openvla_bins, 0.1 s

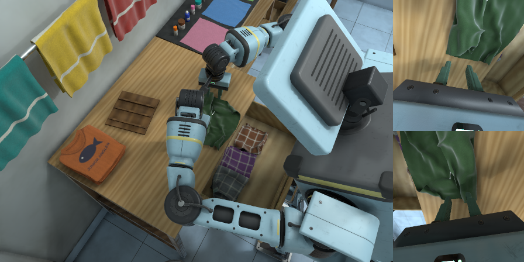R 68 -142 1153, 2 48 88, -96 -22 14, 34. L -13 9 1064, 1 48 88, 94 31 -18, 36. Base. Camera 1811, -2 -48 -88

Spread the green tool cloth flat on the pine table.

127 133 129 128 125 123 76 128 128 128 128 128 128 83 128 128 128
